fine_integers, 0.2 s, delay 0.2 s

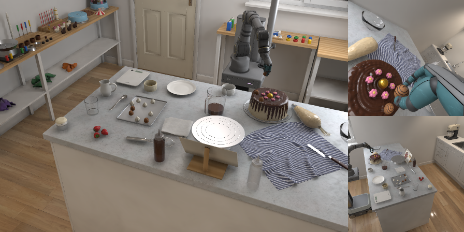R 488 240 248, 0 0 -100, 85 53 0, 13, tips 13 22 104, 13 57 105, 6 37 54. Base. Camera 2343 425 1162, -76 -31 -57, -39 92 1
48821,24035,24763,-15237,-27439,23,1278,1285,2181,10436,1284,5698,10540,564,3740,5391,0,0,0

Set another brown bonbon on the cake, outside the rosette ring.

52077,26879,23693,-17661,-24860,-1036,0,1315,2765,10308,1359,5051,10408,563,3691,5455,1,-3,0
